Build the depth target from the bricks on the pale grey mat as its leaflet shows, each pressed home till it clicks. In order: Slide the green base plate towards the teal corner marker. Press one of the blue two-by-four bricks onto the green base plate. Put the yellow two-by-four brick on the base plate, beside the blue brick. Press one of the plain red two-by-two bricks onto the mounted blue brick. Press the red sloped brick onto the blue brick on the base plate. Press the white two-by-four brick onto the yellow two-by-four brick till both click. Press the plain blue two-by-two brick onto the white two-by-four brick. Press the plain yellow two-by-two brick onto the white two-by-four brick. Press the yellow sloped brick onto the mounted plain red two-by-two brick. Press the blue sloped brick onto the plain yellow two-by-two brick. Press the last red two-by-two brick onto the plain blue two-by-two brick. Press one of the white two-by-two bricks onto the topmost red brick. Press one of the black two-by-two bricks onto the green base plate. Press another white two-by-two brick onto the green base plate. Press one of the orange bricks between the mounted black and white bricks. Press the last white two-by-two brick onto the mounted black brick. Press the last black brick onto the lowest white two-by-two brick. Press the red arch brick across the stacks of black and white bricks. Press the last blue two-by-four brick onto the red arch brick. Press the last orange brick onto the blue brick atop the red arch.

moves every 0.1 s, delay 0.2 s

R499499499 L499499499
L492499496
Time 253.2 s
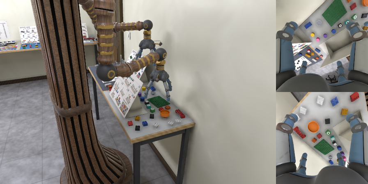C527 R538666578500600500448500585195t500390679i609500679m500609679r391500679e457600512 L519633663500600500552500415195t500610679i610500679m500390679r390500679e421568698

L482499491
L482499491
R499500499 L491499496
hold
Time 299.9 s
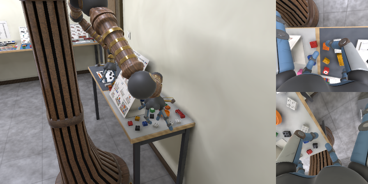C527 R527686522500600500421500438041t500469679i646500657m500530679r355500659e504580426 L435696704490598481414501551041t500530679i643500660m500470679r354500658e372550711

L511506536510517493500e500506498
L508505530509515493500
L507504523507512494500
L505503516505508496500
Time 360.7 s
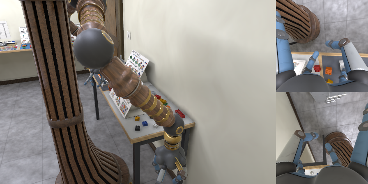C527 R534686411500600500415500552041t500469679i646500657m500530679r355500659e470536390 L401699683485595471412500548040t500530679i644500660m500470679r357499661e346553697

Lr499502497
Lr497501496
L499500500r498501496
L499494500r496501494
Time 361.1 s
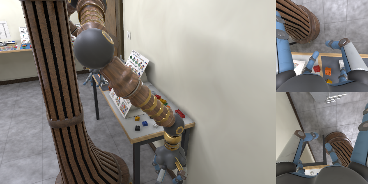C527 R534686411500600500415500552041t500469679i646500657m500530679r355500659e470536390 L401699683485595472412500548040t500530679i644500660m500470679r358500661e346552697

L501488503499500501500r494501493
L506489512503506498500r498499499
L513494523506512496500r496499499
L518501532509517494500r498499500
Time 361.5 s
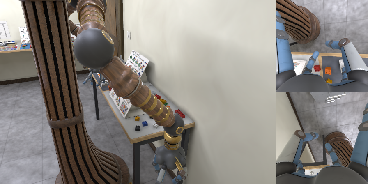C527 R534686411500600500415500552041t500469679i646500657m500530679r355500659e470536390 L401696685484595472413500549040t500530679i644500660m500470679r360501661e346549698

L521507538510519492500r500500501
L520509538509519491500r498500499
L518508534508517491500
L514507528507514492500
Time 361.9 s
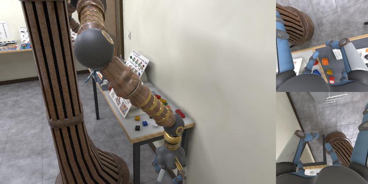C527 R534686411499600500415500552041t500469679i646500657m500530679r355500659e470536390 L411698702490599490432501573040t500530679i644500660m500470679r356500659e352548702

L510505522506511493500
L507504515504508495500
L504502509503505497500
L502501504502502498500
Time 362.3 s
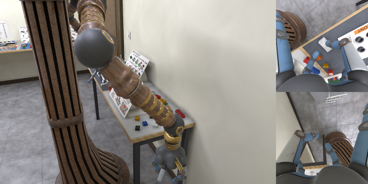C527 R534686411500600500415500552041t500469679i646500657m500530679r355500659e470536390 L416700712498600498445500583040t500530679i644500660m500470679r354500657e354548703

hold
hold
hold
hold
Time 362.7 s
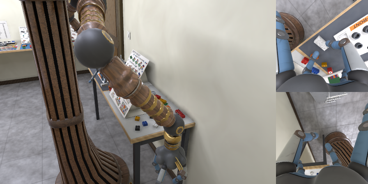C527 R534686411500600500415500552041t500469679i646500657m500530679r355500659e470536390 L417701714500600500447500585040t500530679i644500660m500470679r354500657e354549703

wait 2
L500501499
hold
L499500500
hold
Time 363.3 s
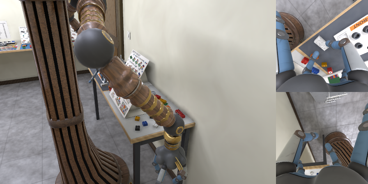C527 R534686411500600500415500552041t500469679i646500657m500530679r355500659e470536390 L418701713500600500447500585040t500530679i644500660m500470679r354500657e354549703

L499500500
L498506500
L497512501
L498515501
L498514501t500497500i502500498m500503500
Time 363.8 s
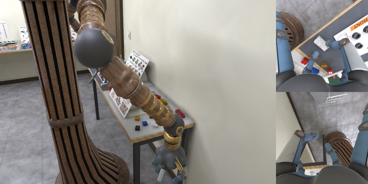C527 R534686411500600500415500552041t500469679i646500657m500530679r355500659e470536390 L417703713500600500447500585040t500530679i644500660m500470679r354500657e355551703

L499511499t500495500m500505500
L499507499t500495500
L499503500t500495500m500505500
L499501500t500495500m500505500
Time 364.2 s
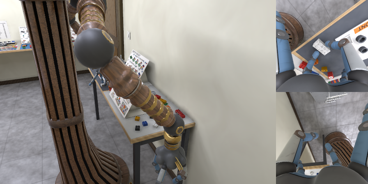C527 R534686411500600500415500552041t500469679i646500657m500530679r355500659e470536390 L417709714500600500447500585034t500527679i643500660m500473679r354500657e356555702

L499500500t500495500m500502500
L499499500t500489494i502500498m500517491r502500502
L499492500t500478486i498500501m500533478r505500505
L501483500t500470478i494500504m500545465r508500507
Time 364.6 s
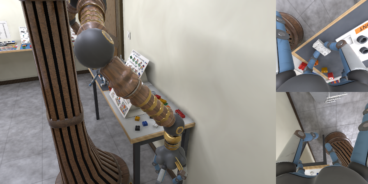C527 R534686411500600500415500552041t500469679i646500657m500530679r355500659e470536390 L417709714500600500447500585027t500522680i642500661m500476680r354500658e356555702

L510476498500503500500i493500506m501543467r508500507
L522473496500508500500t500471480i495500504m501544467r508500506
L535473494500512500500t500472481i497500502r509500506
L545474492499515500500i497500502r507500505
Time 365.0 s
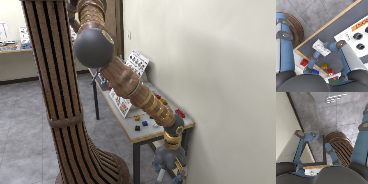C527 R534685411500600500415500552041t500469679i646500657m500530679r355500659e470536390 L420701713500600500450500587024t500521677i633500668m500477678r362500664e357548705

L549475492499516500500i497500502r508500505
L551476492500516500500i497500502r508500505
L551477491500517500500e532498511
L551478490499517500500r505500503e529504507
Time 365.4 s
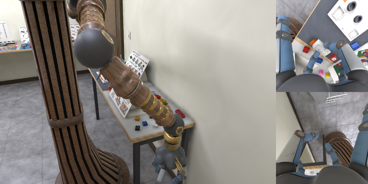C527 R534686411499600500415500552041t500469679i646500657m500530679r355500659e470536390 L441689710500600500472500596024t500521677i630500670m500477678r371500671e372542713

L550480487500516500500e527510504
L550482486500516499500e531509504
L550485482500516499500e539505505
L551488479500516500500
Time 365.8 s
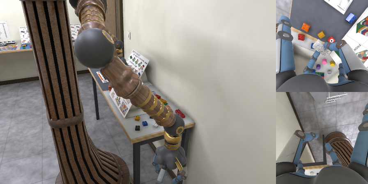C527 R534686411500600500415500552041t500469679i646500657m500530679r355500659e470536390 L467679704500600500501500600024t500521677i628500672m500477678r378500675e385545716

L550493475500515500500
L548496472500514499500
L545499469500513499500
L544501467500512499500
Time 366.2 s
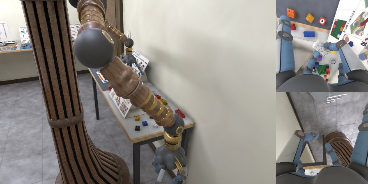C527 R534686411499600500415500552041t500469679i646500657m500530679r355500659e470536390 L487676695500600500522500598024t500521677i628500672m500477678r378500675e407546717

L542504464500511500500
L541507463500510499500e551512487
L539510461500510499500
L537511460500510499500m500545466r501500500
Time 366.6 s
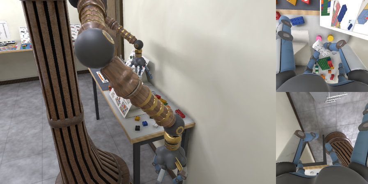C527 R534686411499600500415500552041t500469679i646500657m500530679r355500659e470536390 L507677679499600500539500592024t500521677i628500672m500477678r378500675e429551713

L535513460500509499500
L533514459500508499500
L533514459500508499500r503500501
L534514459500508499500e544513469
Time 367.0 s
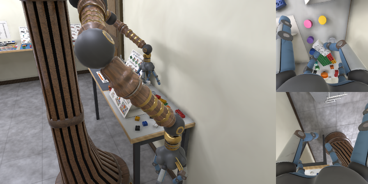C527 R534686411499600500415500552041t500469679i646500657m500530679r355500659e470536390 L524683661499600500552500585024t500521677i628500672m499477678r379500675e449558703

L534515459500508499500t500472482r504500502
L534515460500508499500
L530515463500507499500
L527512467500506498500
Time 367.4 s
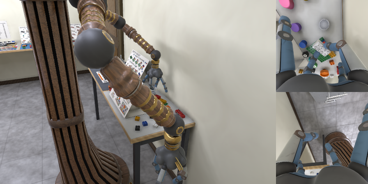C527 R534686411499600500415500552041t500469679i646500657m500530679r355500659e470536390 L541691640499600500564501577024t500521678i628500672m499477678r383500677e467565688

L521511474500505498500e525508470
L516510480500504499500
L509510489500503499500
L503510496
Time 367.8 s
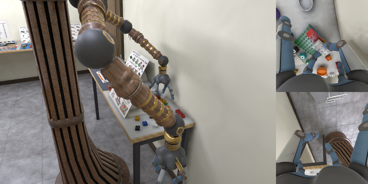C527 R534686411499600500415500552041t500469679i646500657m500530679r355500659e470536390 L551696629499600500569501572024t500521678i628500672m499477678r383500677e478569674

L501507500
L499504500
hold
hold
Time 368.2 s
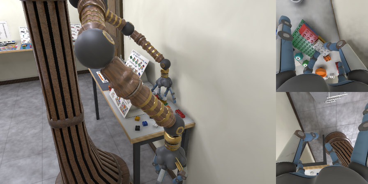C527 R534686411500600500415500552041t500469679i646500657m500530679r355500659e470536390 L553700626500600500571500571024t500521678i628500672m499477678r383500677e479571671

hold
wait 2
L499499502
hold
hold
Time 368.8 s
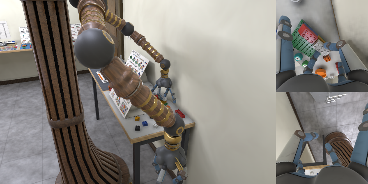C527 R534686411500600500415500552041t500469679i646500657m500530679r355500659e470536390 L553700626500600500571500571024t500521678i628500672m499477678r383500677e479571671

L498499500
hold
hold
L498500502500501500500
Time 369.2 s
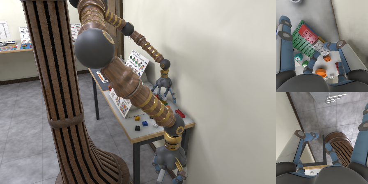C527 R534686411500600500415500552041t500469679i646500657m500530679r355500659e470536390 L553700627500600500571500571024t500521678i628500672m499477678r383500677e479571671

L497500503500502501500
L497501502
L498501501
L498501500
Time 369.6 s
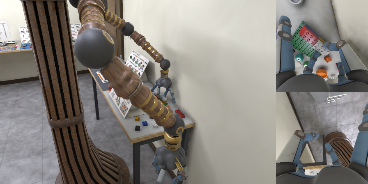C527 R534686411500600500415500552041t500469679i646500657m500530679r355500659e470536390 L553701627499600500572501570024t500521678i628500672m499477678r383500677e479571671

L499501500t500472482m501545465r501500500
hold
hold
hold
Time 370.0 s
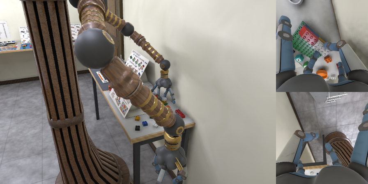C527 R534686411500600500415500552041t500469679i646500657m500530679r355500659e470536390 L553701627499600500572501570024t500521678i628500672m500477678r384500677e479572671

L499500501
hold
L499501501
L499503501
L499505500
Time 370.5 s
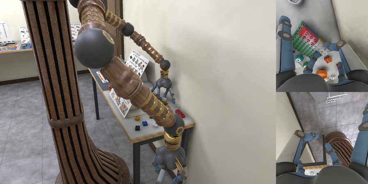C527 R534686411500600500415500552041t500469679i646500657m500530679r355500659e470536390 L553702627499600500572501570024t500521678i628500672m500477678r385500677e479572671

L498509500
L498513500
L498516500t500471480m500543468
L497517500
